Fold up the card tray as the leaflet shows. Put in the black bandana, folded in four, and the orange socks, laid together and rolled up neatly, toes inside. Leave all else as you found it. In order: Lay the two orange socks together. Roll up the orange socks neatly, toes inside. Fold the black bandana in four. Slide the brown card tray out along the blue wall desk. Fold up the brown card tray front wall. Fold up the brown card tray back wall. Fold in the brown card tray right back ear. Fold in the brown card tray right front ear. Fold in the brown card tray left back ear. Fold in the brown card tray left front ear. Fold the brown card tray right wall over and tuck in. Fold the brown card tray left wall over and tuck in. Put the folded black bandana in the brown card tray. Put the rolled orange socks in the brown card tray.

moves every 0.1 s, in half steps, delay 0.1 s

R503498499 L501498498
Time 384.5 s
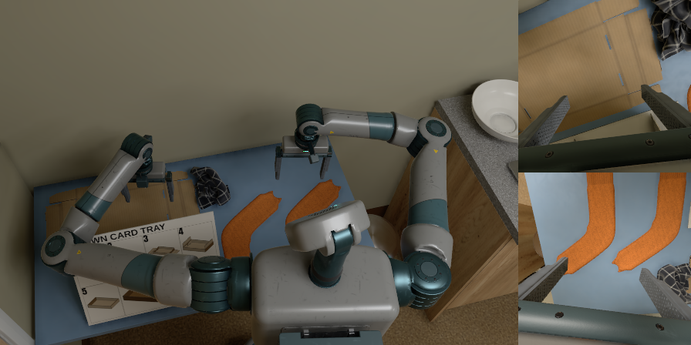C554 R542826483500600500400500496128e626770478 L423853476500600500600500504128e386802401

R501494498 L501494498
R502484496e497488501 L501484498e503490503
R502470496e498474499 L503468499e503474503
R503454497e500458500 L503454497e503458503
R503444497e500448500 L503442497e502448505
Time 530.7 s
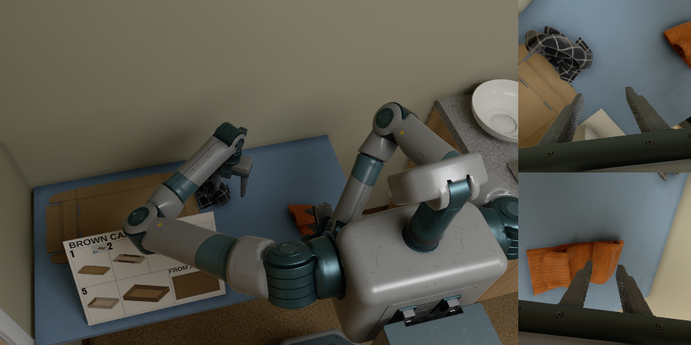C554 R554867470481578560476437574042e602761483 L488842478500600500596500473074e441779407

R501482503473502491500e549470524
R503482503467502491500e559468526
R501482504465502491500e560470524
R503488505463502490500e554466522
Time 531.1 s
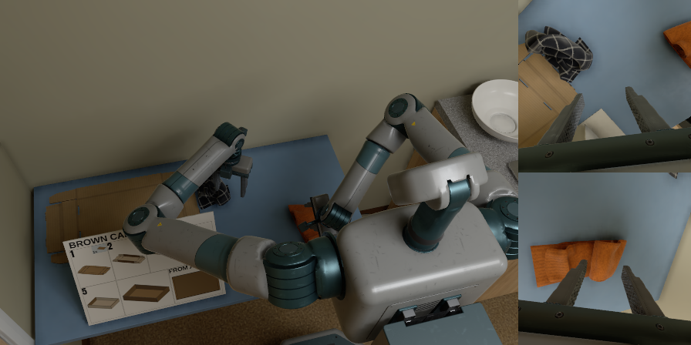C554 R554865471487588545474453584062e613756488 L488842478500600500596500473074e441779407

R500492506461502489500
R499496508461502491500
R500498506461502491500
R500500506461502491500
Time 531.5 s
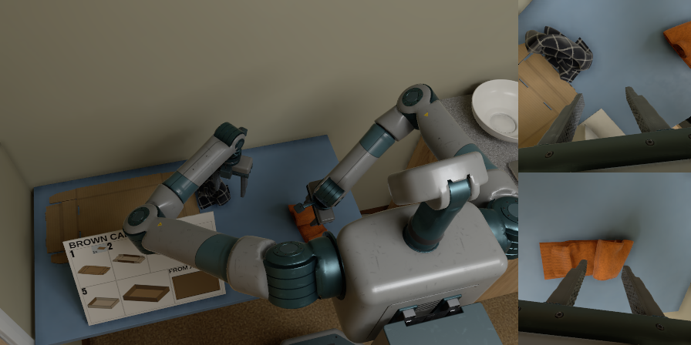C554 R554864472493596527473472592062e617751491 L488842478500600500596500473074e441779407

R502500507461502489500
R499500508461504491500
R499498510461504491500
R499500510463502492500
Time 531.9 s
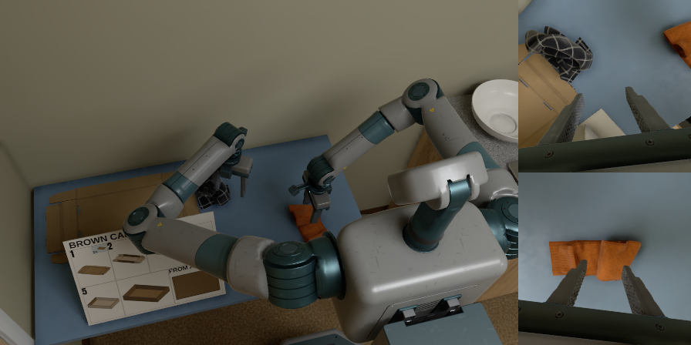C554 R554864474500600504473496596062e620748492 L488842478500600500596500473074e441779407

R499498510467502491500
R500500506473502493500
R501498504478502495500e495518496
hold
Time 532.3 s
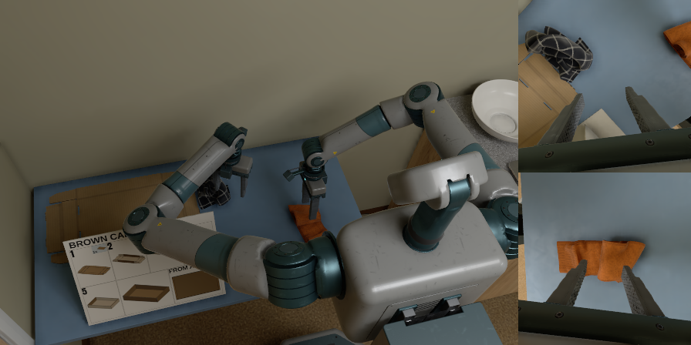C554 R553865476505599484475516595062e621750491 L488842478500600500596500473074e441779407

hold
R503498499
hold
R503498499500500500500
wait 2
R501500504498502499494
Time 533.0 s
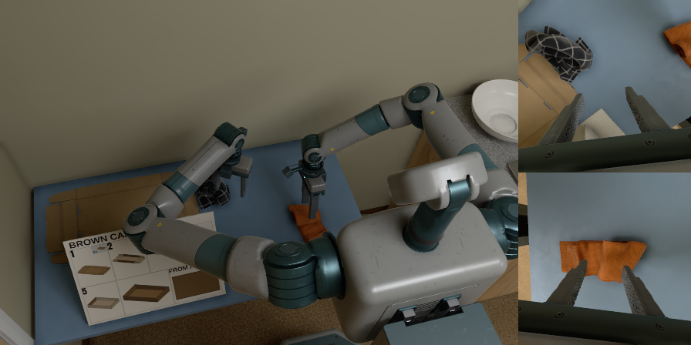C554 R553864476506598481475520595062e621751491 L488842478500600500596500473074e441779407

R498500512496504501500
R495502522490508499494
R494506530486510498500
R494510532484512497500
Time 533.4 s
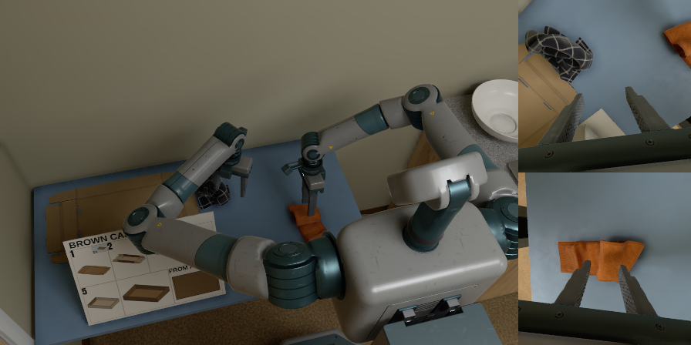C554 R552865479505597477478524595050e620754491 L488842478500600500596500473074e441779407

R491514533482514498500
R493518529480516498500
R495524522478518497500
R498532512482514498500
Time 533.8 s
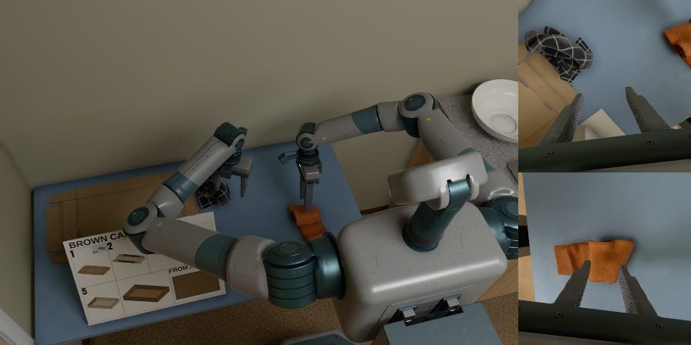C554 R551867484505594467486534593050e619759489 L488842478500600500596500473074e441779407

R499538504490510499500
R501542498
R502540494
R504534495
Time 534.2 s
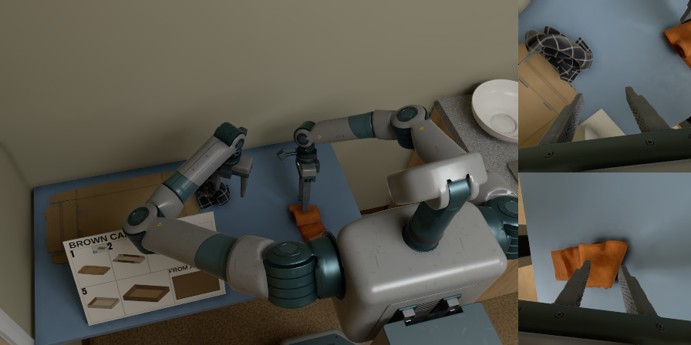C554 R550874486504591458493542590050e615768486 L488842478500600500596500473074e441779407

R504526495
R503514497
R503506499500500500497
R503500499500500500508
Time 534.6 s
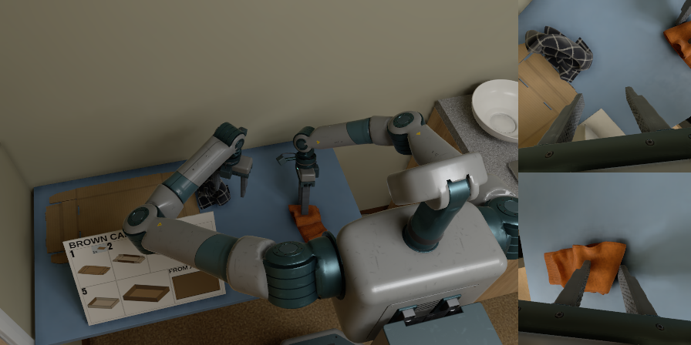C554 R550879485504591458493542591050e614771484 L488842478500600500596500473074e441779407

hold
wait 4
R503500497
R501502496
R502504494
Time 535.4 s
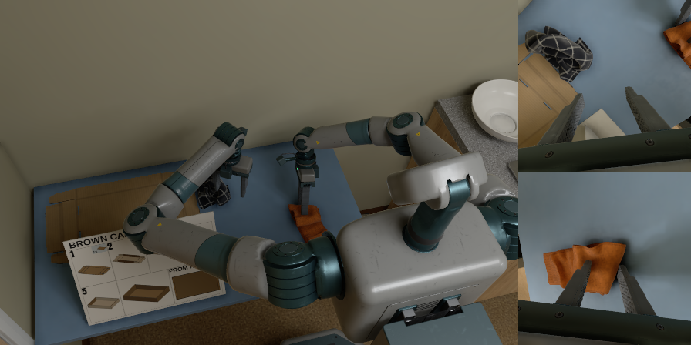C554 R550879485504591458493542591048e614772484 L488842478500600500596500473074e441779407

hold
R504502495
R504504495
hold
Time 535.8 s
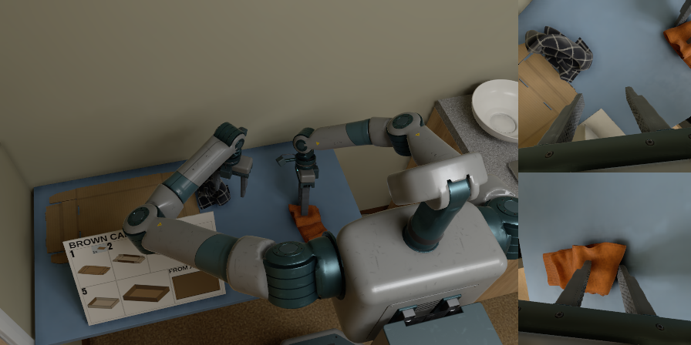C554 R550880485504591458493542591048e614772484 L488842478500600500596500473074e441779407

hold
R504502495500500500494
hold
R503500497500500500494
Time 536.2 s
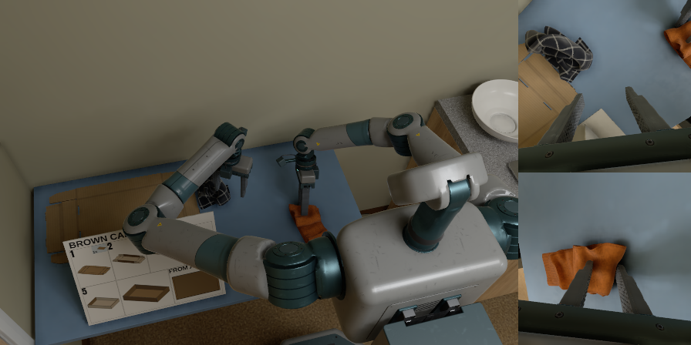C554 R550880485504591459493541591041e614772484 L488842478500600500596500473074e441779407

hold
R503498499500500500496
hold
hold
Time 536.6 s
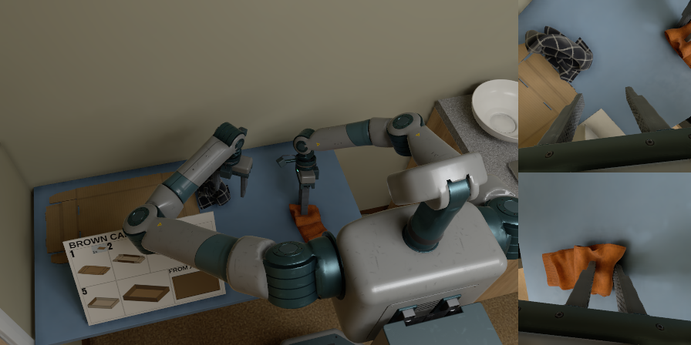C554 R550880484504591459493542591032e614772484 L488842478500600500596500473074e441779407

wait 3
R503500499500500500494
hold
R503498499500500500494
hold
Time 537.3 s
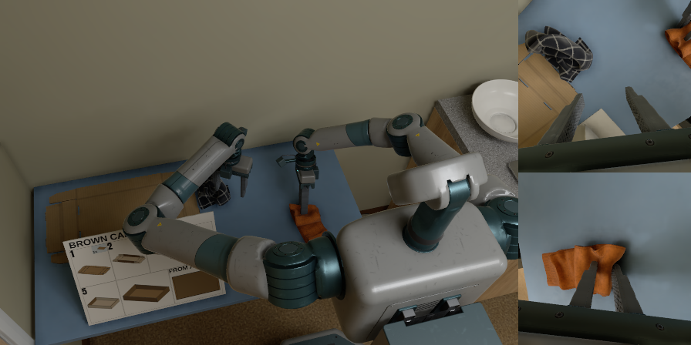C554 R550880484504591458493542591020e614772483 L488842478500600500596500473074e441779407

R503498497500500500494
hold
R503500497499500502495
hold
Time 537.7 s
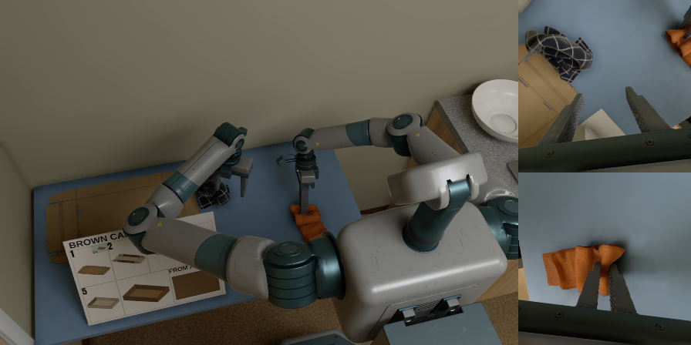C554 R550880484504591458493542590012e614772483 L488842478500600500596500473074e441779407

R503500499502500501496
hold
hold
R503500499500500500500
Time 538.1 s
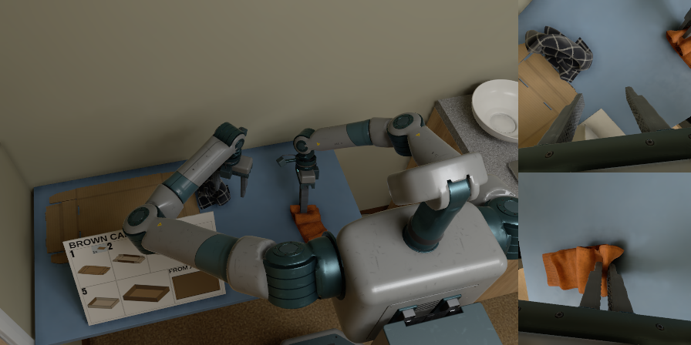C554 R550880484504591459493542591010e614772484 L488842478500600500596500473074e441779407

R503500499500500500497
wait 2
R501494503506498500500
R500490506515498501500
R498482512524496504500
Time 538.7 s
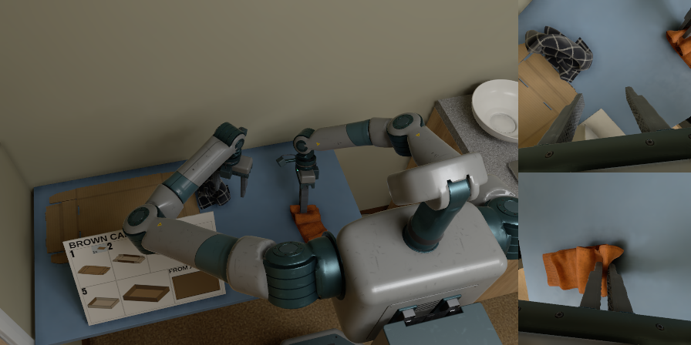C554 R550880484504591459493541591009e614772484 L488842478500600500596500473074e441779407

R498476514530496504500
R495468515536494506500
R496466513541492505500
R497462510542490505500
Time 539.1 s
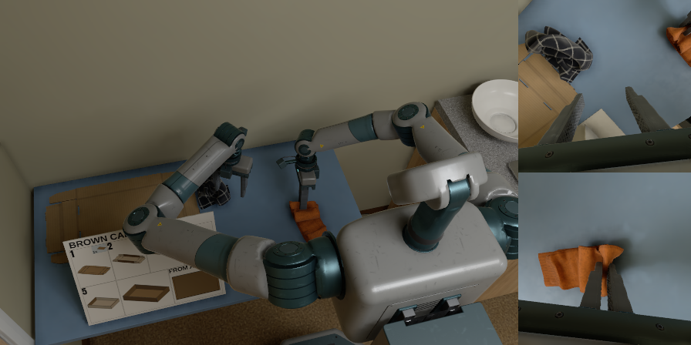C554 R549877487503597475490526596009e617764487 L488842478500600500596500473074e441779407

R499462504542490505500
R502468501540488507500e499452510
R503478497540488507500e509480505
R508488488539488509500e518512502
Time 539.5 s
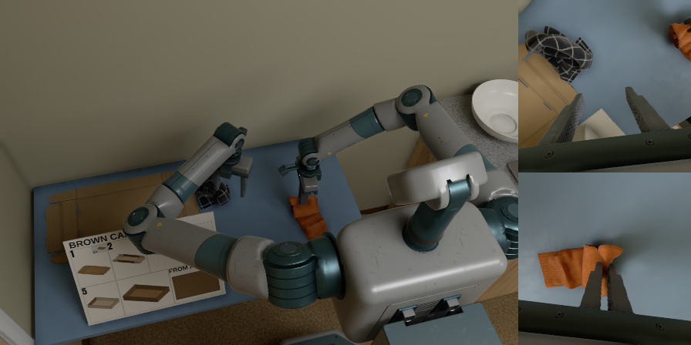C554 R549870489500600503482497598009e617751491 L488842478500600500596500473074e441779407

R511494478539488509500e521528499
R512496468537490510500e516532497
R513494466535490509500
R514494463533490509500
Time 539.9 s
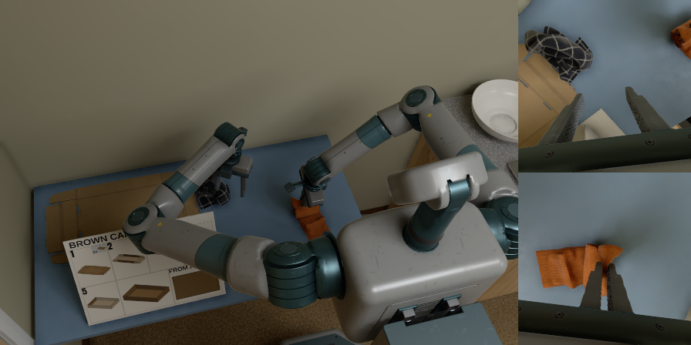C554 R550869486494597523477477595009e620754491 L488842478500600500596500473074e441779407

R516496463534490507497
R514500463533492509500
R516504465533492509500
R515510467530492510500
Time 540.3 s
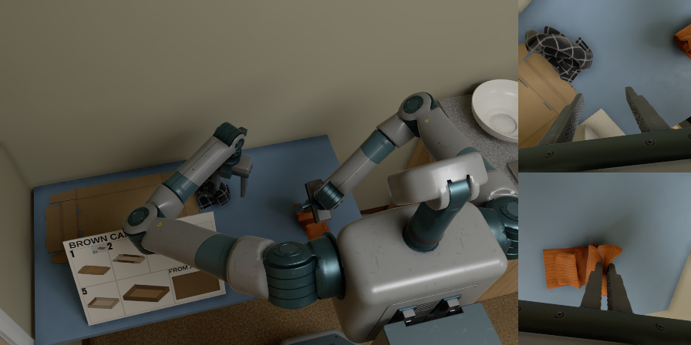C554 R553869479487589543474455585009e619761489 L488842478500600500596500473074e441779407

R515514467530492510500
R512516468527494509500e480554477
R510516470525494508500e465538478
R508514475519496506500e439506482
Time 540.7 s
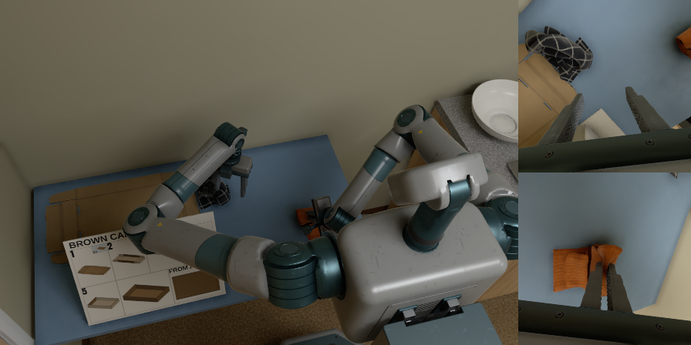C554 R555872474480580556473440575009e616770485 L488842478500600500596500473074e441779407

R508512482515496505500e423482485
Re434478489
hold
hold
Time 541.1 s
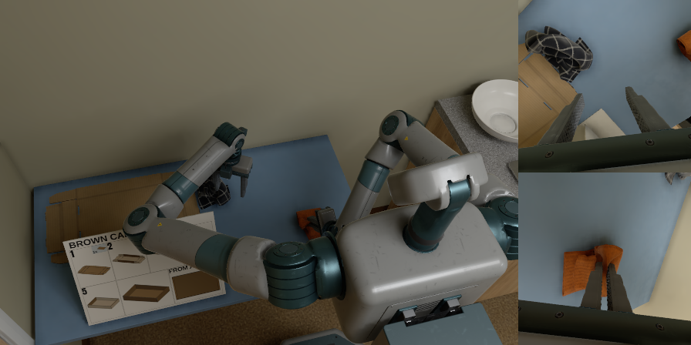C554 R556874471476574562473433570008e606768483 L487842478500600500596500473074e441779407

hold
hold
hold
R501498498502500501500
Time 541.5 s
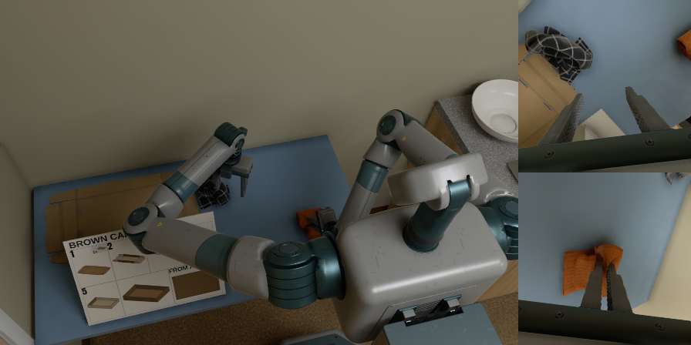C554 R556874471476575562473433570008e606768483 L488842478500600500596500473074e441779407

R504498495500500500500
R509500492
R515500486496500499500
R520502477492500498500
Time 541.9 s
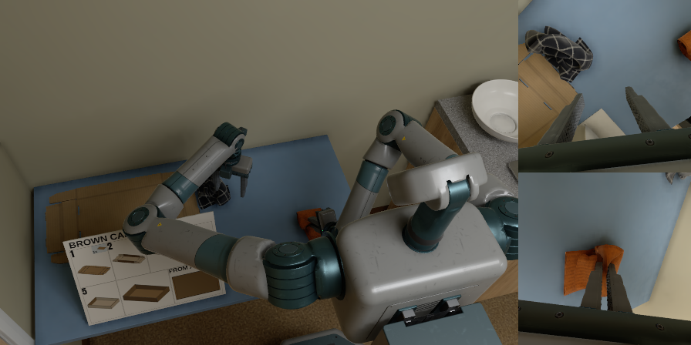C554 R556874470476575562473434570008e606768483 L488842478500600500596500473074e441779407

R522504471490500497500e526510504
R521506469489502496500e532516504
R521510467487502496500e533518502
R521512469487502496500
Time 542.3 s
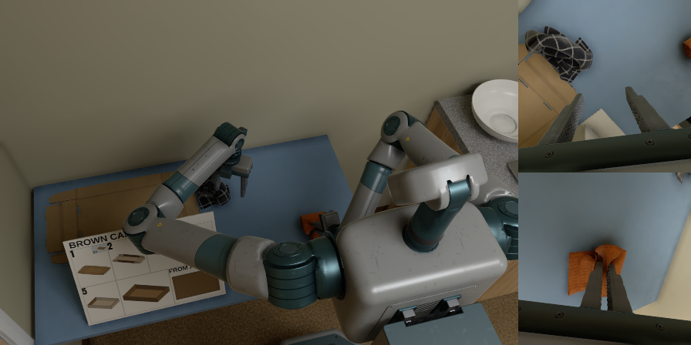C554 R560875466478579558473438574008e610770483 L488842478500600500596500473074e441779407

R518512470489502496500
R514512477490502497500e521514501
R509508484e521514501
R507504492496500499500e516508501
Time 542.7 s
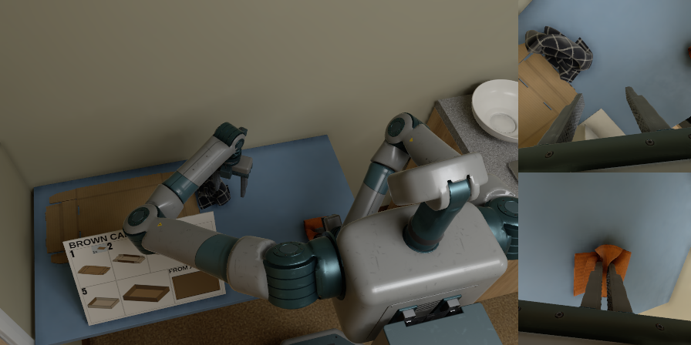C554 R562877461481583552472444578008e613772483 L488842478500600500596500473074e441779407

Re508502501
hold
hold
hold
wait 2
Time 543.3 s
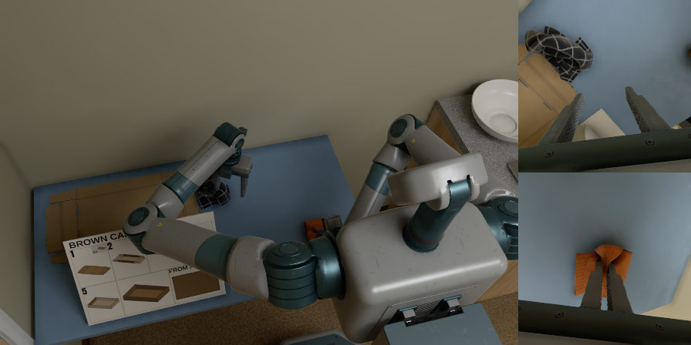C554 R563877461481584552472445579008e615774483 L488842478500600500596500473074e441779407

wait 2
R499494504500500500514
R498490508
R498490508
R501492504
hold
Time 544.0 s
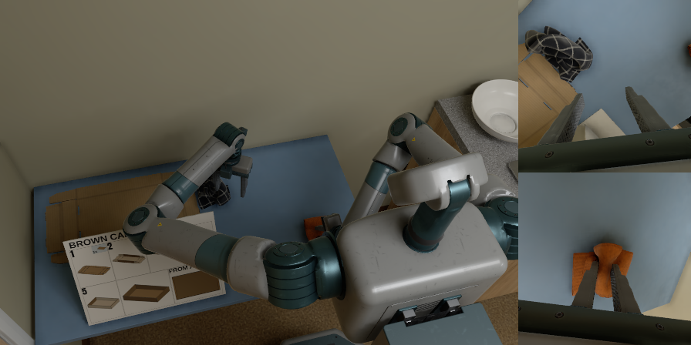C554 R562876462481584552472445579023e615772484 L488842478500600500596500473074e441779407

hold
hold
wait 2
R500492506500500500520
R498488514
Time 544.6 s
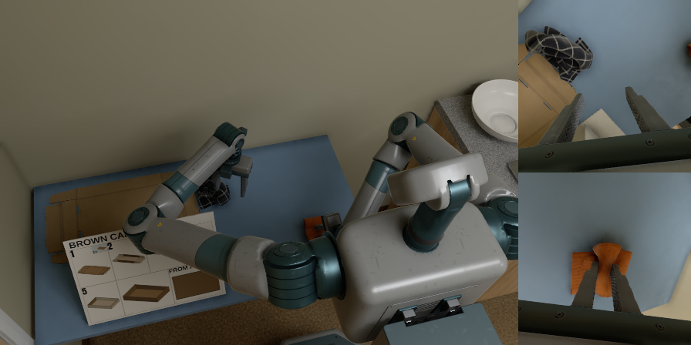C554 R562876462481584552472445579031e615772484 L488842478500600500596500473074e441779407

R498488512
hold
R500496500
hold
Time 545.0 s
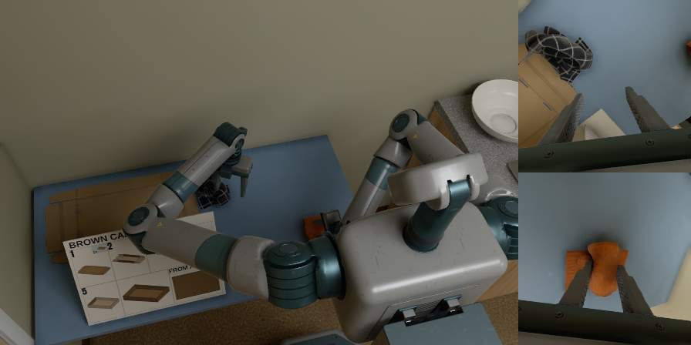C554 R562874464481584551472445579043e616770485 L488842478500600500596500473074e441779407

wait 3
R506492489496500499500
R508486482494500498500
R511478478489500496500
R508474482485500495500e523478514
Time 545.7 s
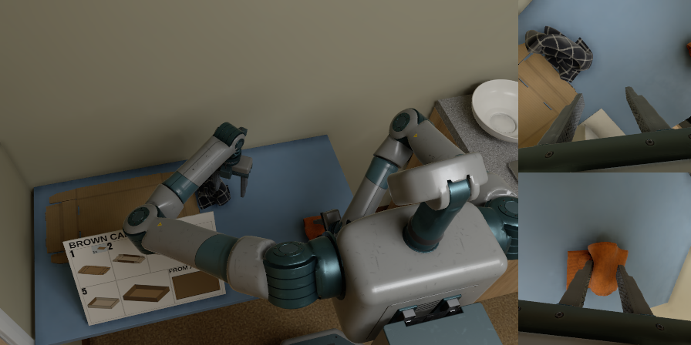C554 R562873463482585550471447580043e616769485 L488842478500600500596500473074e441779407

R507470485481500494500e533476515
R506472487481500494500e535478514
R504478493485500495500e524480510
R502488494492500498500
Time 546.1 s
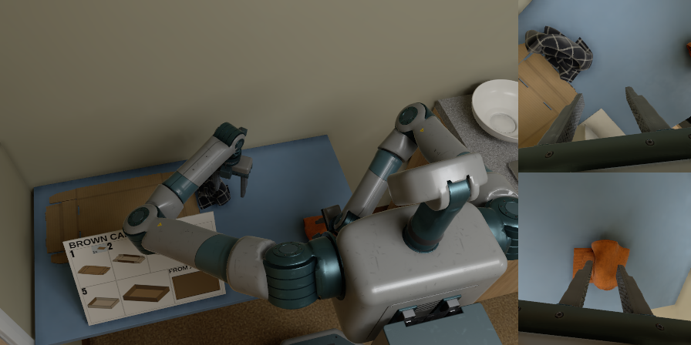C554 R563869460485590542470456584043e620766487 L488842478500600500596500473074e441779407

hold
hold
R503498499
R504498501500500500540
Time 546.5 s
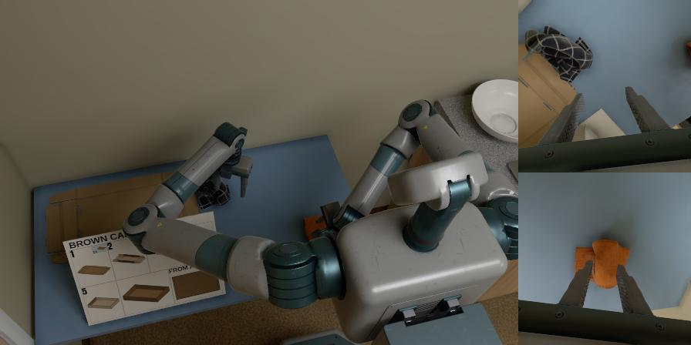C554 R563868459486591538469459586043e622764488 L488842478500600500596500473074e441779407

R504498501494500498540
R505498504489500496540
R504496508481502494527
R505496510473502491500
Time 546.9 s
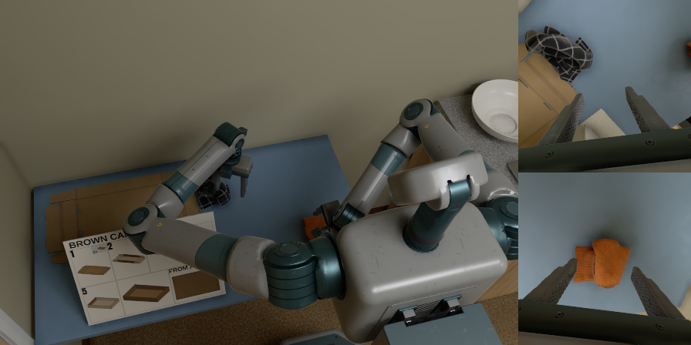C554 R563868460488593535468463587110e623762489 L488842478500600500596500473074e441779407

R504494512468502489500
R506494513466502489500
R504490512465502491500e513448513
R505490510467502491500e511456510
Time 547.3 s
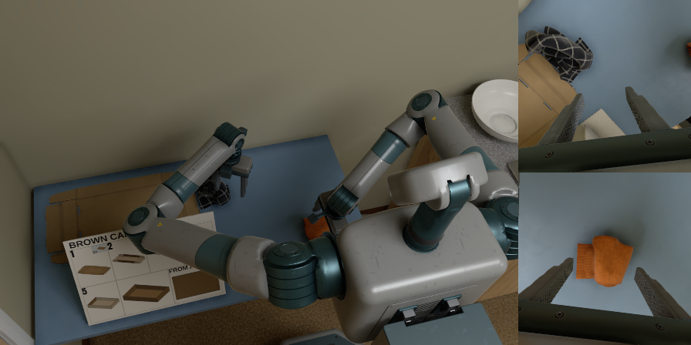C554 R564867462495598517468482593110e626754492 L488842478500600500596500473074e441779407

R505490510473502493500
R504494506479500493500
hold
R503496499494500498500
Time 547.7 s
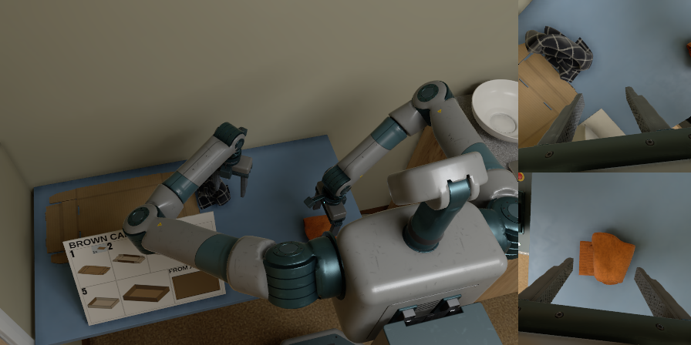C554 R564866464499600503468497595110e628750493 L488842478500600500596500473074e441779407

hold
hold
hold
R500500506496500499494
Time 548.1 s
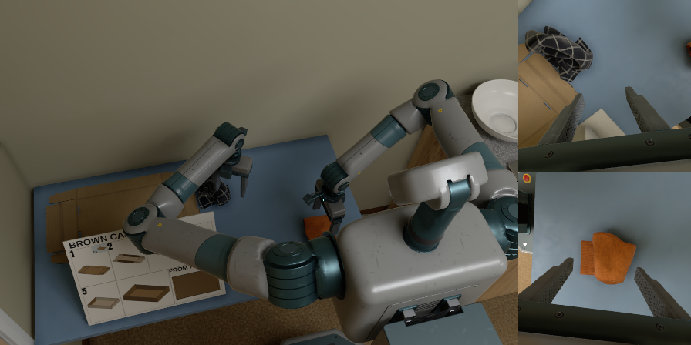C554 R564866464500600500468500595110e628749493 L488842478500600500596500473074e441779407

R499500515492502498500
R496502526485504495494
R495502534478504495500
R494506538471506493494
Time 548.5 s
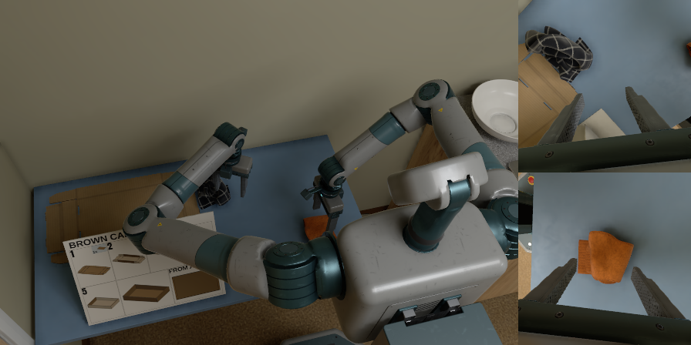C554 R564866467502600494469506595097e628749493 L488842478500600500596500473074e441779407

R494510538467506491500
R494512530465506491494
R496516524465506491500
R498522512465506491494
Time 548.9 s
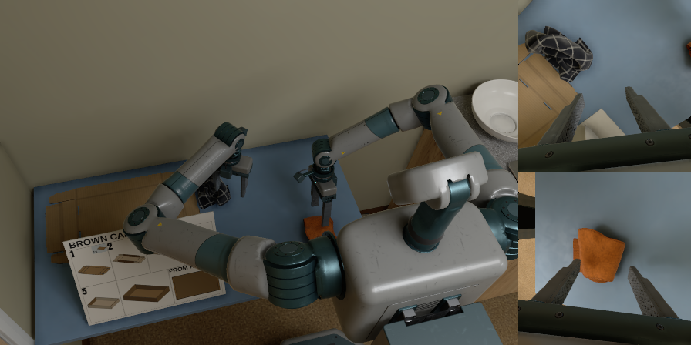C554 R562868474507596475473526593085e628753492 L488842478500600500596500473074e441779407

R501530504465504491500
R503538499471502493494
R501542496480500496500
R502538494490500499494
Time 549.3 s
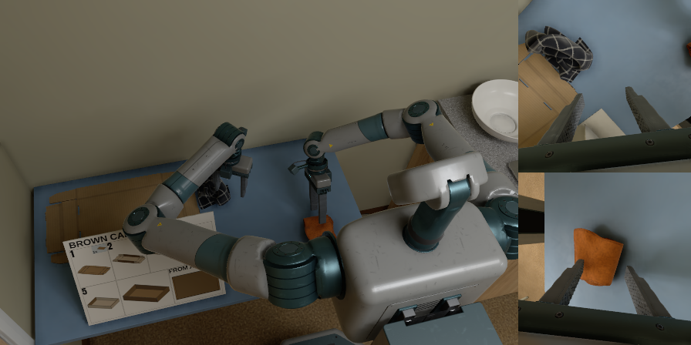C554 R562874475512589456478546586073e624764489 L488842478500600500596500473074e441779407

R504530493
R504518495500500500494
R503508497502500501500
R503502499502500501494
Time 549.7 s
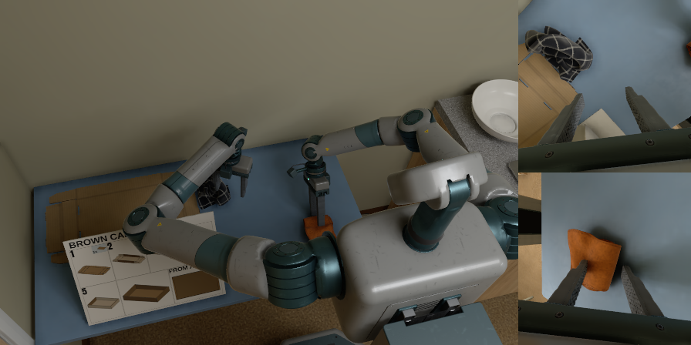C554 R562878474512587453478549584061e621770486 L488842478500600500596500473074e441779407

hold
R503500499500500500494
hold
R503498499500500500497
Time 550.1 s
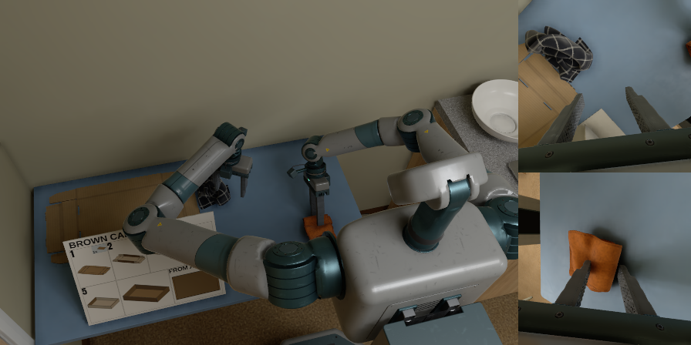C554 R562879474512587453478548585049e621770486 L488842478500600500596500473074e441779407

hold
R503498499
R503500497
R501502496
R501502496
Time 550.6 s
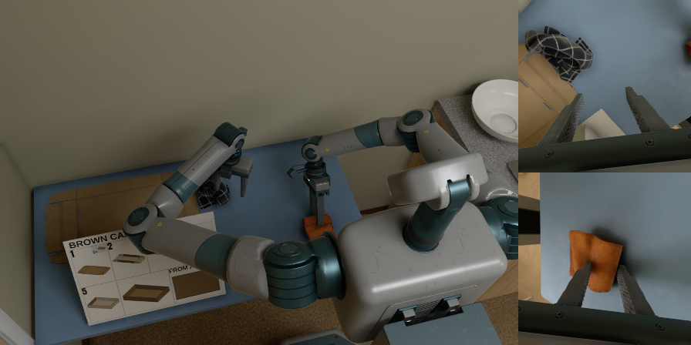C554 R562879474512587453478549585046e621771486 L488842478500600500596500473074e441779407

R501502496
R503502497
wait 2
R503502497500500500494
hold
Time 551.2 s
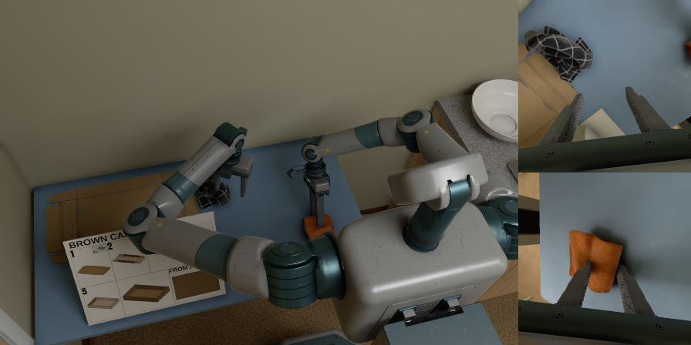C554 R562879474512588453478548585045e621771486 L488842478500600500596500473074e441779407

R503502497500500500494
hold
R503500497500500500497
hold
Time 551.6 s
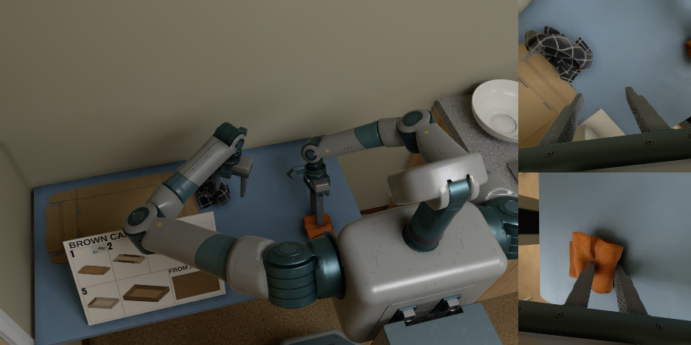C554 R562880474512588453478548585031e621771486 L488842478500600500596500473074e441779407

R503498499500500500497
hold
hold
R501500498
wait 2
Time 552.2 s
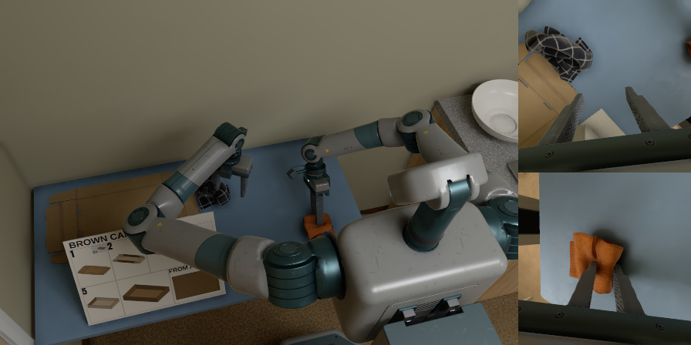C554 R562880474513587453478549585028e621771486 L488842478500600500596500473074e441779407

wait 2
R503498499502500501494
hold
R503500499500500500494
hold
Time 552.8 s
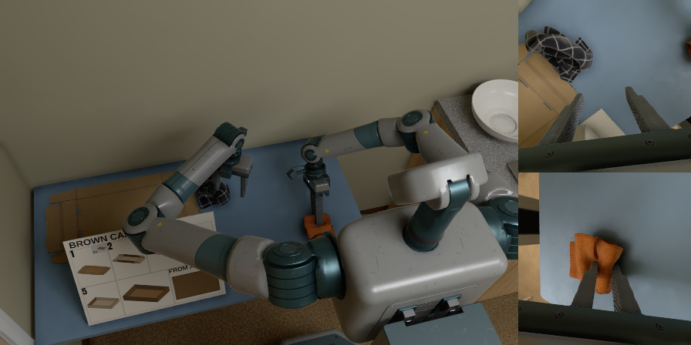C554 R562879474512588454478548585020e621771486 L488842478500600500596500473074e441779407

R503500499499500502494
hold
R504500499502500501494
hold
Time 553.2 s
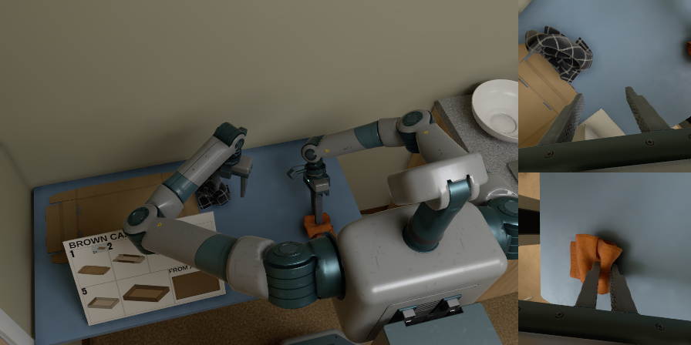C554 R562879474512587453478549585017e621771486 L488842478500600500596500473074e441779407

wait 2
R503500497500500500495
R503500497500500500504
hold
R503502499
R506502500
R511500504502504501500
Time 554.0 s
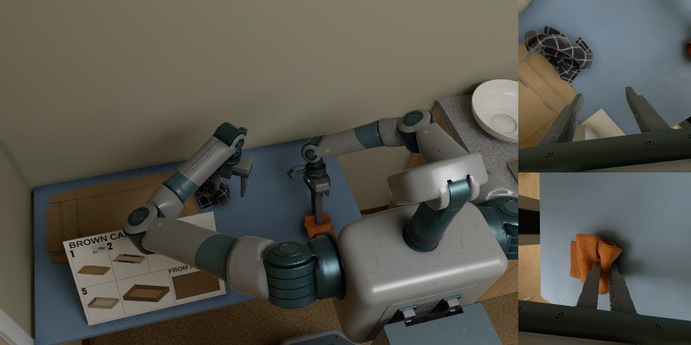C554 R562879474512587453478548585015e621771486 L488842478500600500596500473074e441779407

R520500509502508501500
R528500511502512501500
R535500516504516501500
R541498518504520501500
